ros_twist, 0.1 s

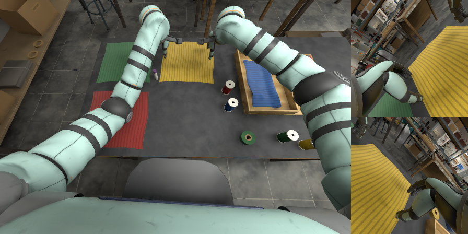R 678 -121 57, 0 -1 -100, 100 0 0, 53, tips 12 7 105, 18 71 106, 3 72 106. L 678 80 58, 0 1 -100, -100 0 0, 52, tips 12 -7 105, 18 -72 105, 3 -72 105. Base. Camera 190 3 495, 35 3 -94, 5 -100 -1

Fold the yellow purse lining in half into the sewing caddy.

right_twist: {linear: {x: 0.016, y: 0.005, z: -0.068}, angular: {x: 0.00, y: 0.00, z: 0.00}}
right_gripper: {position: 0.053}
right_thumb: {thumb_x: 0.000, thumb_y: 0.000, thumb_z: 0.000}
right_index: {index_x: 0.000, index_y: 0.000, index_z: 0.000}
right_middle: {middle_x: 0.000, middle_y: 0.000, middle_z: 0.000}
left_twist: {linear: {x: 0.015, y: 0.002, z: -0.064}, angular: {x: 0.01, y: 0.01, z: 0.05}}
left_gripper: {position: 0.052}
left_thumb: {thumb_x: 0.000, thumb_y: 0.000, thumb_z: 0.000}
left_index: {index_x: 0.000, index_y: 0.000, index_z: 0.000}
left_middle: {middle_x: 0.000, middle_y: 0.000, middle_z: 0.000}
cmd_vel: {linear: {x: 0.000, y: 0.000}, angular: {z: 0.00}}
